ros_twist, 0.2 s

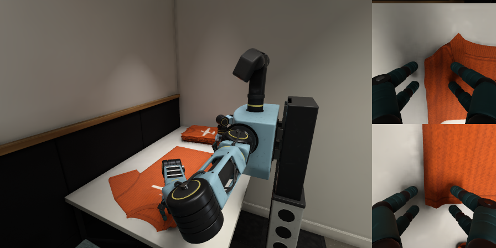R 278 -312 43, -1 0 -100, 100 -1 -1, 50, tips 18 -33 131, 19 34 131, -19 33 131, -19 -34 131. L 279 293 30, 0 0 -100, 100 -1 0, 51, tips 18 34 131, 19 -33 131, -19 -34 131, -19 33 131. Base. Camera -46 777 606, 45 -84 -31, -88 -47 -3

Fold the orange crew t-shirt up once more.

right_twist: {linear: {x: 0.014, y: 0.000, z: 0.022}, angular: {x: 0.00, y: 0.00, z: 0.00}}
right_gripper: {position: 0.050}
right_thumb: {thumb_x: 0.000, thumb_y: 0.000, thumb_z: 0.000}
right_index: {index_x: 0.000, index_y: 0.000, index_z: 0.000}
right_middle: {middle_x: 0.000, middle_y: 0.000, middle_z: 0.000}
right_ring: {ring_x: 0.000, ring_y: 0.000, ring_z: 0.000}
left_twist: {linear: {x: 0.013, y: 0.002, z: 0.022}, angular: {x: 0.00, y: 0.00, z: 0.00}}
left_gripper: {position: 0.050}
left_thumb: {thumb_x: 0.000, thumb_y: 0.000, thumb_z: 0.000}
left_index: {index_x: 0.000, index_y: 0.000, index_z: 0.000}
left_middle: {middle_x: 0.000, middle_y: 0.000, middle_z: 0.000}
left_ring: {ring_x: 0.000, ring_y: 0.000, ring_z: 0.000}
cmd_vel: {linear: {x: 0.000, y: 0.000}, angular: {z: 0.00}}
